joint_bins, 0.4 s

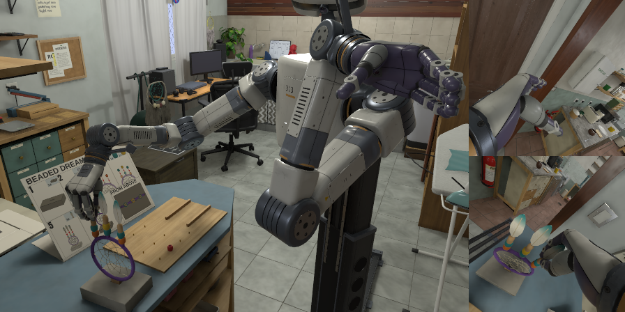R joints 47 32 -33 77 65 -67 -22, 668 -200 1095, 5 11 -99, 74 66 11, 1, tips 15 38 124, 24 53 125, 6 54 125, -10 43 56, -22 42 51. L joints 61 6 4 139 -70 -106 54, 380 452 1522, 77 56 -29, 55 -83 -12, 96, tips 15 12 123, 21 -106 124, 4 -106 125, -13 -107 122, -28 -104 102. Torso joints 890. Base. Camera 764 723 1620, -47 -79 -39, -86 51 -1

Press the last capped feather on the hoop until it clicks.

129 128 128 129 128 127 129 0 129 129 128 128 128 128 128 128 129 128 128 128 128 128 128 128 128 128 128 128 128 128 255 128 128 128 128 128 128 128 128 128 128 128 128 128 128 128 128 128 128 128
